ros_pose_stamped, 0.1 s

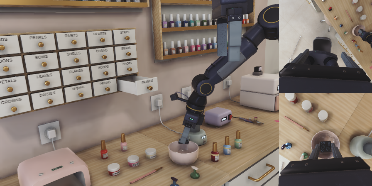R 463 -410 95, 32 -7 -94, -16 -99 2, 39. L 374 -55 446, 0 0 -100, 0 -100 0, 110. Camera 481 483 494, 16 -96 -23, -99 -14 -7
right_pose: {position: {x: 0.4628, y: -0.4098, z: 0.0949}, orientation: {x: 0.983, y: -0.076, z: 0.167, w: 0.022}}
right_gripper: {position: 0.0395}
left_pose: {position: {x: 0.3735, y: -0.0554, z: 0.4463}, orientation: {x: -1.000, y: -0.001, z: 0.001, w: 0.001}}
left_gripper: {position: 0.1100}

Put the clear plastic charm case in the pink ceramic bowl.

right_pose: {position: {x: 0.4623, y: -0.4090, z: 0.0677}, orientation: {x: 0.983, y: -0.076, z: 0.168, w: 0.018}}
right_gripper: {position: 0.0336}
left_pose: {position: {x: 0.3736, y: -0.0554, z: 0.4463}, orientation: {x: -1.000, y: -0.001, z: 0.001, w: 0.000}}
